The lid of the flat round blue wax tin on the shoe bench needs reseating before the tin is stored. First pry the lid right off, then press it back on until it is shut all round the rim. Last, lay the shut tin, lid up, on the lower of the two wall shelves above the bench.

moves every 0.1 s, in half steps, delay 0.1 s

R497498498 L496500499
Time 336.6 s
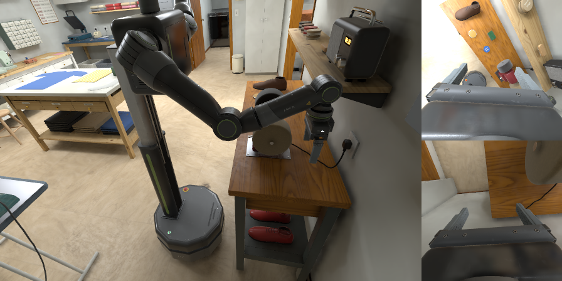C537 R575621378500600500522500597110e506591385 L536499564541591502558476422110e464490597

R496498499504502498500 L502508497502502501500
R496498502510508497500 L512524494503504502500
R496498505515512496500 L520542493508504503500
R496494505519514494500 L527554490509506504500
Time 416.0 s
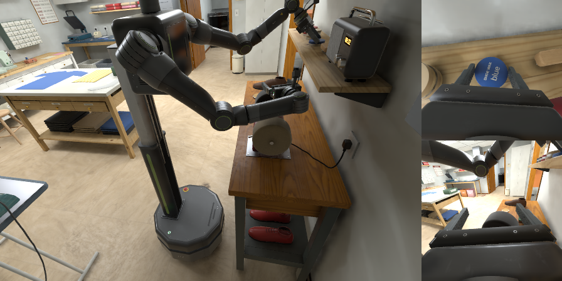C537 R569595471488501599599500512110e502601414 L637567528562572467452500412075e543568557

L497506498500500500534
hold
hold
L497506498500500503500
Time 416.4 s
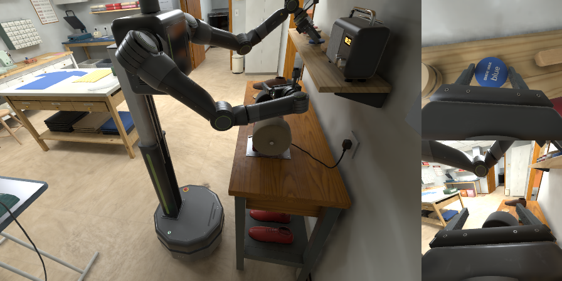C537 R569595471488500599599500512110e502600414 L637567528562571467452500412078e542569557

hold
hold
L491492498
L482482504
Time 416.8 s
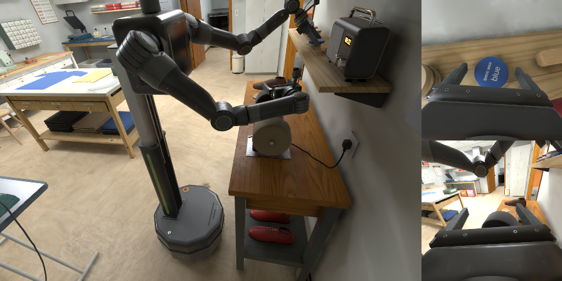C537 R569595471488501599599500512110e502601414 L637568527561572467452500412109e542569556

L472470511
L456464522
L441464529
L428468537
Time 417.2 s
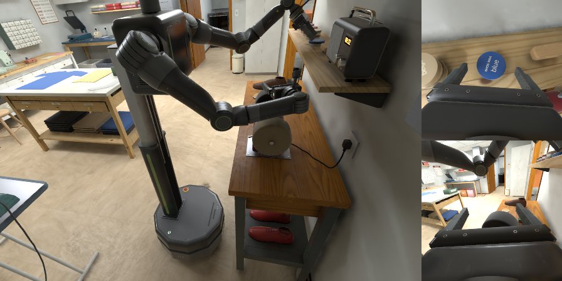C537 R569595471488500599599500512110e502601414 L630563531561572467453500412109e540568562

L422478539
L427486535
L439490529
L455492521
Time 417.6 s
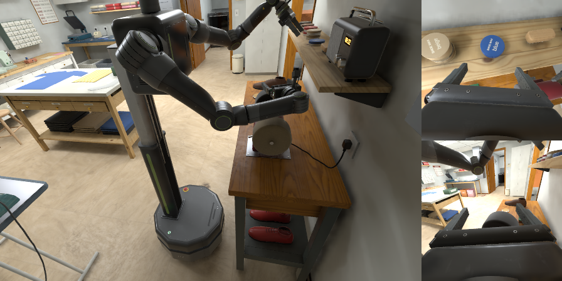C537 R569595472488501599599500512110e502601414 L615558539561572467453500412109e530566578

L468494513
L481496506
hold
hold
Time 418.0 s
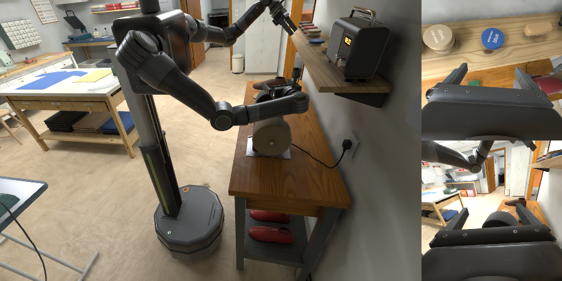C537 R569595471488500599599500512110e502600414 L609558542561572467453500412109e524563586

hold
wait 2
L494496501
hold
hold
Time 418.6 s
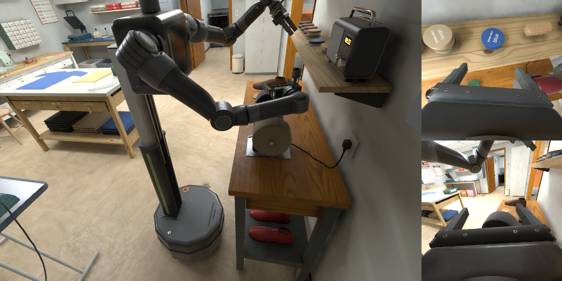C537 R569595471488501599599500512110e502600414 L609558542561572467452500412109e523563586

hold
hold
hold
hold
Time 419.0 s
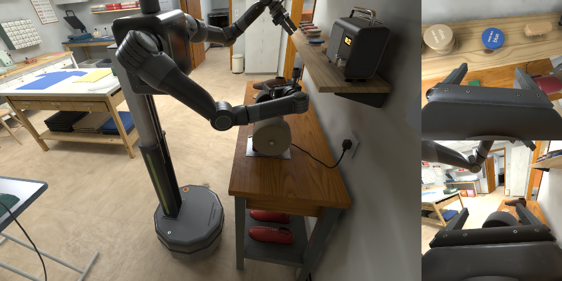C537 R569595471488500599599500512110e502600414 L609558542561572467452500412109e523563586

hold
hold
hold
hold
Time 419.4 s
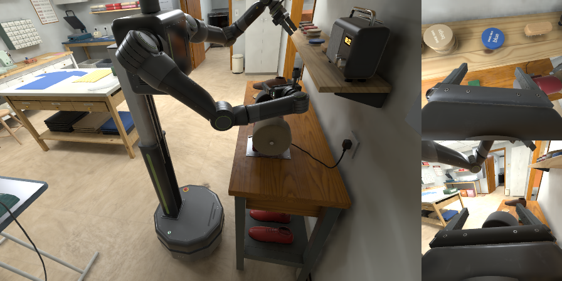C537 R569595471488500599599500512110e502600414 L609558542561572467452500412109e523563586

done
